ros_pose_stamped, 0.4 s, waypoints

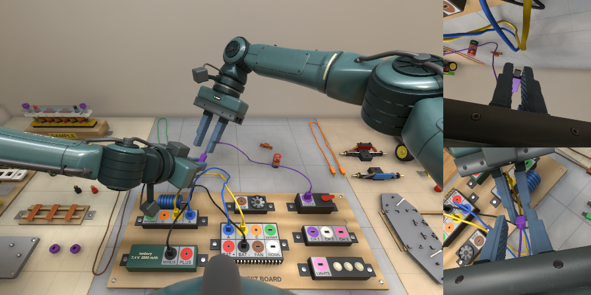R 482 39 959, -51 39 -77, 61 79 -1, 26. L 464 55 912, 61 -46 -64, 61 79 0, 12. Base. Head 0 43. Camera 112 0 1296, 73 0 -68, 0 -100 0
right_pose: {position: {x: 0.4823, y: 0.0392, z: 0.9595}, orientation: {x: -0.306, y: -0.888, z: -0.108, w: 0.324}}
right_gripper: {position: 0.0259}
left_pose: {position: {x: 0.4641, y: 0.0554, z: 0.9117}, orientation: {x: 0.293, y: 0.858, z: -0.135, w: 0.400}}
left_gripper: {position: 0.0120}
base: {forward: 0.0000, left: 0.0000, turn_left: 0.000}
head: {pan: 0.000, tilt: 0.752}

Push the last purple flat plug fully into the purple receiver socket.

right_pose: {position: {x: 0.4822, y: 0.0413, z: 0.9254}, orientation: {x: -0.306, y: -0.889, z: -0.108, w: 0.324}}
left_pose: {position: {x: 0.4641, y: 0.0554, z: 0.9116}, orientation: {x: 0.293, y: 0.858, z: -0.135, w: 0.400}}
left_gripper: {position: 0.0000}
